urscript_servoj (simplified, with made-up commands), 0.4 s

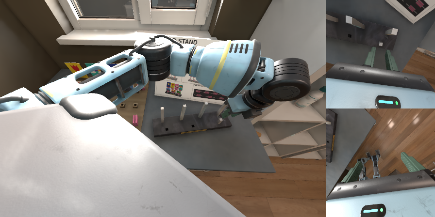R joints 141 62 -78 125 -64 107 -111, 375 -271 287, 1 1 -100, -1 -100 -1, 110. L joints 120 4 -88 81 78 -98 122, 536 -17 119, 15 14 -98, 72 -70 1, 28. Torso joints 350. Base. Head 38 54. Camera 191 45 481, 46 36 -81, 61 -79 0
right: servoj([2.4655, 1.0791, -1.3677, 2.1903, -1.1237, 1.8675, -1.9324])
right: rq_move(0)
left: servoj([2.0922, 0.0703, -1.5371, 1.4176, 1.3660, -1.7071, 2.1315])
left: rq_move(190)
set_torso([0.350])
set_base([0.000, 0.000, 0.0000])
set_head([0.6622, 0.9411])

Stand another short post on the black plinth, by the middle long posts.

right: servoj([2.4602, 1.0807, -1.3707, 2.1938, -1.1282, 1.8632, -1.9328])
left: servoj([2.1383, 0.2243, -1.4896, 1.6398, 1.4455, -1.7666, 2.1861])
set_torso([0.352])
set_base([0.000, 0.000, 0.0001])
